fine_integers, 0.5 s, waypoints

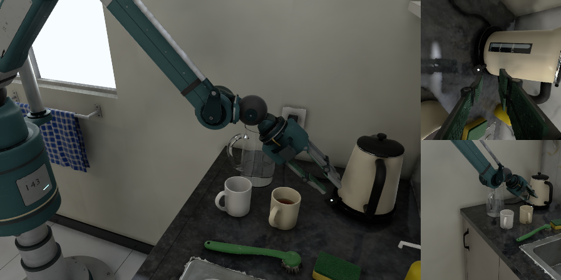R 1120 181 108, 75 9 -66, 66 8 75, 39. Camera 1072 -600 640, -33 81 -48, 93 37 -1
112003,18144,10784,16253,18350,8302,3920

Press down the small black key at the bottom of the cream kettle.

107526,15188,19964,15684,17773,8932,13346
